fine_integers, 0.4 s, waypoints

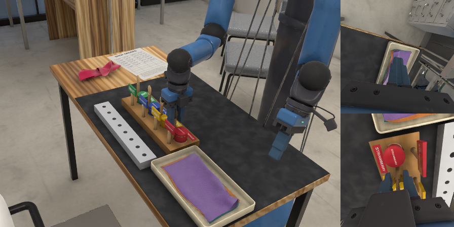R 463 4 87, 0 0 -100, 100 -4 0, 27. L 412 384 188, 40 6 -91, 90 12 41, 0. Base. Camera 1084 809 790, -50 -67 -56, -82 57 6
46319,361,8693,-22631,-21784,22,2700,41170,38395,18821,18638,21303,4565,0,0,0,0

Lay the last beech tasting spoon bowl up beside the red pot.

46371,381,11781,-22727,-21685,18,2700,41172,38388,18820,18640,21305,4564,0,-10,13,3
